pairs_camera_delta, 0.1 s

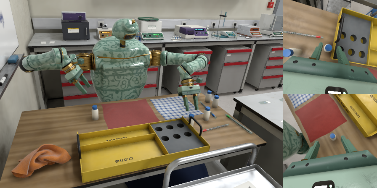R -293 -30 1105, 53 76 37, -3 45 -89, 71. L 267 76 1100, 15 98 -12, -94 10 -32, 45. Base. Camera 1462, 5 -90 -44

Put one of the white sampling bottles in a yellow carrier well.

R: position x=+0 y=+0 z=+0 | L: position x=+0 y=+2 z=+1 rotation rx=+0.0 ry=-0.1 rz=+0.0
